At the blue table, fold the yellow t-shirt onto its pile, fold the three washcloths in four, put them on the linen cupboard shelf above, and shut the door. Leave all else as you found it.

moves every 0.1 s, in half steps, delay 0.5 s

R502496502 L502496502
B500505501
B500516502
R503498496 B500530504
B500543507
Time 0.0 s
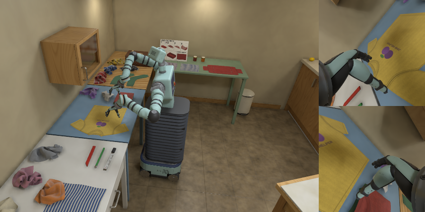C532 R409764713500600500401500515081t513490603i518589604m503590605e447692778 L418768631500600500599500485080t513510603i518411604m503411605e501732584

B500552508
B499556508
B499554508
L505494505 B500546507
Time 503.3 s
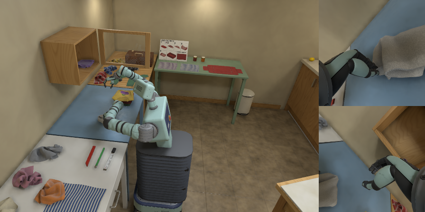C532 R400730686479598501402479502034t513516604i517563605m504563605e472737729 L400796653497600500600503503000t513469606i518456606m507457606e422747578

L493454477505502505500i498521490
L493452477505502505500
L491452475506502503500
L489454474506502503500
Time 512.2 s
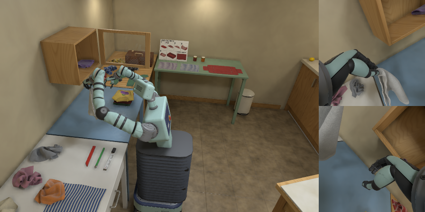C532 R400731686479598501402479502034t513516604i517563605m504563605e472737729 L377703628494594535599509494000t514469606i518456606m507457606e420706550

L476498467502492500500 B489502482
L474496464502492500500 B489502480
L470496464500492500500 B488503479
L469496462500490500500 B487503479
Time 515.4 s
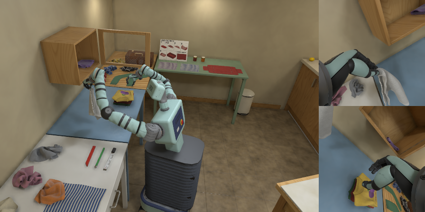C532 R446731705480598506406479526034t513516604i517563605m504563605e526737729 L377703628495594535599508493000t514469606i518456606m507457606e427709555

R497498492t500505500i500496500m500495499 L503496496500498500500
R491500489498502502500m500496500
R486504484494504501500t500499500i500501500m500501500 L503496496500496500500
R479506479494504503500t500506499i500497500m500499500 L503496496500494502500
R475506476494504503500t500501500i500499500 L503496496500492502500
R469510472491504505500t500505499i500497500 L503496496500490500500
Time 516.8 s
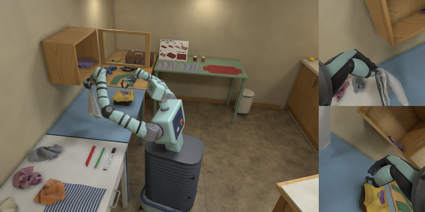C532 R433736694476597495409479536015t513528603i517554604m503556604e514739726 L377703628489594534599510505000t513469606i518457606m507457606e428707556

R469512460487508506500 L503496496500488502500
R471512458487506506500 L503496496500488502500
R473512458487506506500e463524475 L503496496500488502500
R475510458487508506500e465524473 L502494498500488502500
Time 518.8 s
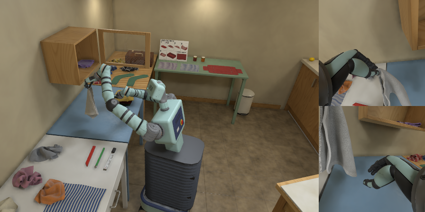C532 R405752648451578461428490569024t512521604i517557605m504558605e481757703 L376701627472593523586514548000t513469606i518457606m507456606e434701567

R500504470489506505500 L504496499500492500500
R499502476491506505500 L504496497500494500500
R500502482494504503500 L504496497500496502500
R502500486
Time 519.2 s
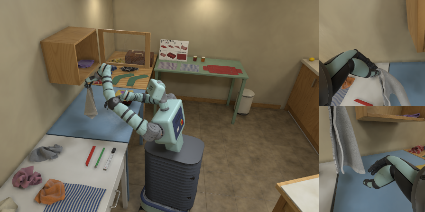C532 R403754639445571456434495575024t512521604i517557605m504558605e477761697 L376701627469593520581515556000t513469606i518457606m507456606e435700570

R501498492498500500500 L504498499500498500500
hold
R502496498
hold
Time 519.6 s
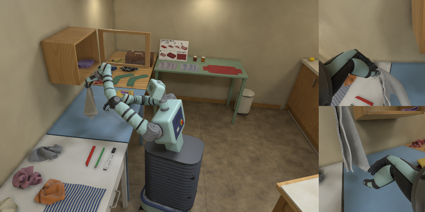C532 R403756633441565453437499578024t512521604i517557605m504558605e475764692 L376700627467593518578515561000t513469606i518457606m507456606e437699573

hold
hold
hold
hold
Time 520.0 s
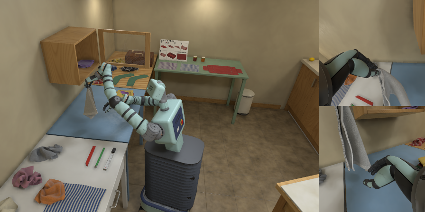C532 R402756632440565452438500578024t512521604i517557605m504558605e474765690 L376700627467593518577516561000t513469606i518457606m507456606e437699574

hold
hold
hold
hold
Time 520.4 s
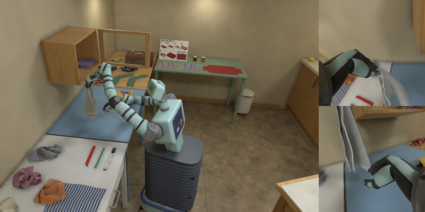C532 R402756632440565452438500578024t512521604i517557605m504558605e474765690 L376700627467593518577516561000t513469606i518457606m507456606e437699574

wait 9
L506498497
hold
hold
hold
hold
hold
hold
R501498496500502502500
R499498496
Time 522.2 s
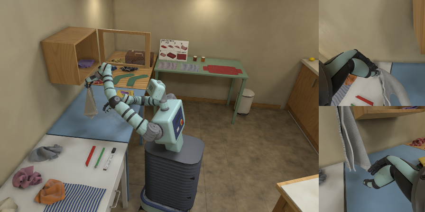C532 R402756632440565452438500578024t512521604i517557605m504558605e474765690 L376700627467593518577516561000t513469606i518457606m507456606e437699574

R493498493500504502500
R489498490498506502500e493514479
R489500490497506504500e495522475
R489500490497506504500e495520475
R487498490497506504500e495514475
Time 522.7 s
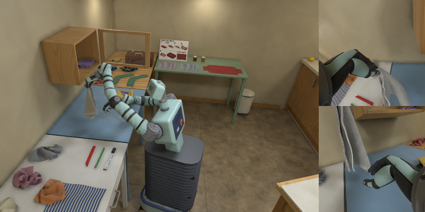C532 R402756632440564452438500579024t512521604i517557605m504558605e474765690 L376700627467593518577516561000t513469606i518457606m507456606e437699574

R487498490499506504500e495514475
R489500490499506504500e495512475
R489500489497506504500e497512477
R489498490497506504500e497510477
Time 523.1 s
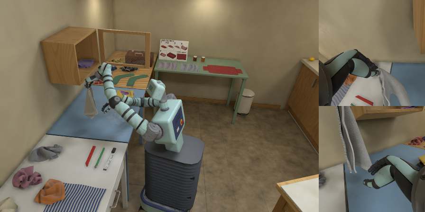C532 R400757630437563454441500581024t512521604i517557605m504558605e473768686 L376701627467593518577516561000t513469606i518457606m507456606e437699574

R489498490e497510477
R493500493500504502500e498510482
R497500496e500510486
hold
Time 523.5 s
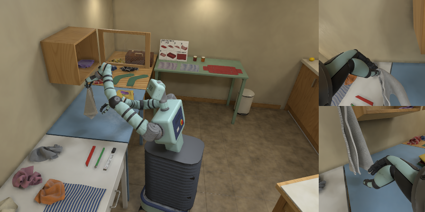C532 R396757628434561456445500583024t512521604i517557605m504558605e472771680 L376701627467593518577516561000t513469606i518457606m507456606e437699574

hold
hold
L504498499
hold
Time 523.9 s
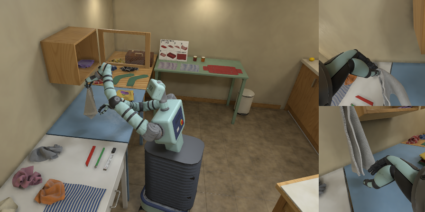C532 R393757627431559458448500585024t512521604i517557605m504558605e471773675 L376701627467593518577516561000t513469606i518457606m507456606e437699574

hold
R500496500
R498496500e501508490
R496496499e500510484
R492496497e500504488
R490494499
R492494499
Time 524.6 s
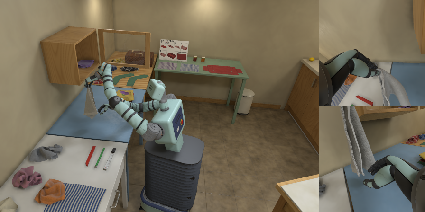C532 R393758626431559458448500585024t512521604i517557605m504558605e471774674 L376701627467593518577516561000t513469606i518457606m507456606e437699574

R492496499
R490494499
R490494499
R492494499
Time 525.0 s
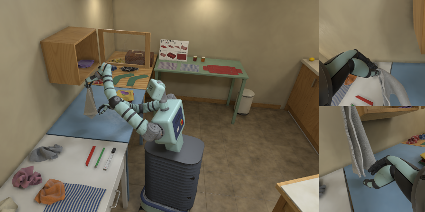C532 R391757626431559458448500585024t512521604i517557605m504558605e471776671 L376701627467593518577516561000t513469606i518457606m507456606e437699574

R492492499
R490492499
R490492499
R492492499
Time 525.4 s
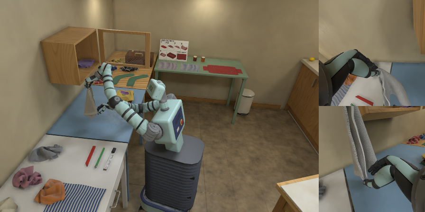C532 R389757626431559458448500585024t512521604i517557605m504558605e471774671 L376701627467593518577516561000t513469606i518457606m507456606e437699574

R496492499
hold
hold
hold
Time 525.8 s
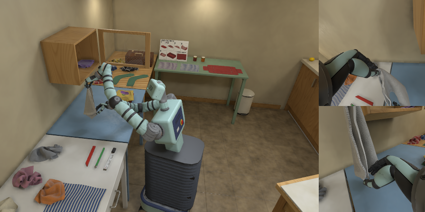C532 R386756626431559458448500585024t512521604i517557605m504558605e470772670 L376701627467593518577516561000t513469606i518457606m507456606e437699574

hold
hold
hold
hold
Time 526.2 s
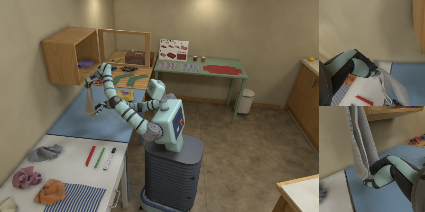C532 R385755626431559458448500585024t512521604i517557605m504558605e469771670 L376701627467593518577516561000t513469606i518457606m507456606e437699574

hold
hold
R500498500
R500500500
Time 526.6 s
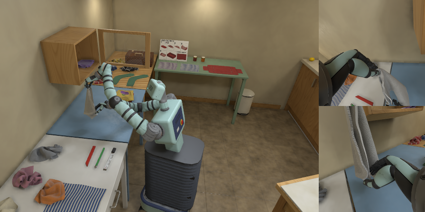C532 R385755626431559458448500585024t512521604i517557605m504558605e469771670 L376701627467593518577516561000t513469606i518457606m507456606e437699574

R502502502
R502502502
R499500504
R501500504
R501500504
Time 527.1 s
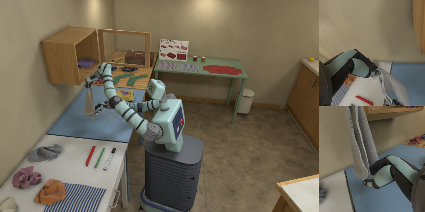C532 R384756626431559458448500585024t512521604i517557605m504558605e469771670 L376701627467593518577516561000t513469606i518457606m507456606e437699574

R501500504
R501498504
R503496504
hold
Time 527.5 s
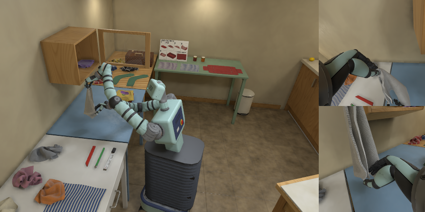C532 R384757627431559458448499585024t512521604i517557605m504558605e469771671 L376701627467593518577516561000t513469606i518457606m507456606e437699574

hold
hold
hold
hold
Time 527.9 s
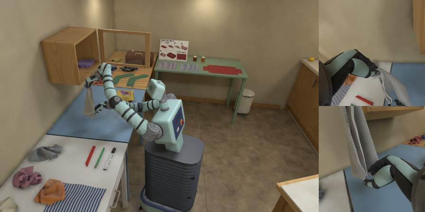C532 R384757628431559458448500585024t512521604i517557605m504558605e470772671 L376701627467593518577516561000t513469606i518457606m507456606e437699574

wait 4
R502498498
R503500496
R504502497
R504504497
R503504494
R503504494
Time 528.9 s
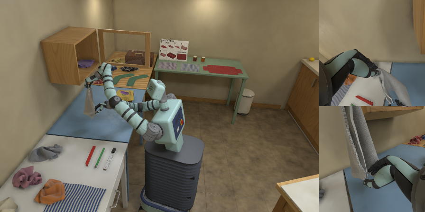C532 R384757628431559458448500585024t512521604i517557605m504558605e470772672 L376701627467593518577516561000t513469606i518457606m507456606e437699574

R503504494
R505504495e499498504
R505502495
R503500496
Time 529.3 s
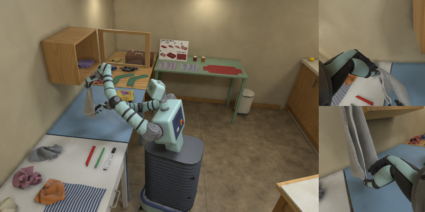C532 R384758628431559458448499585024t512521604i517557605m504558605e470772672 L376701627467593518577516561000t513469606i518457606m507456606e437699574

hold
hold
hold
hold
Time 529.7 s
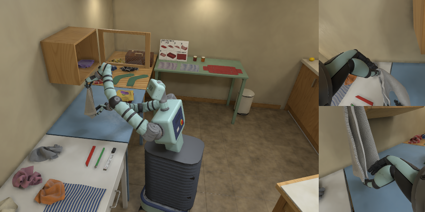C532 R384760626431559458448500585024t512521604i517557605m504558605e470773671 L376701627467593518577516561000t513469606i518457606m507456606e437699574

hold
hold
hold
hold
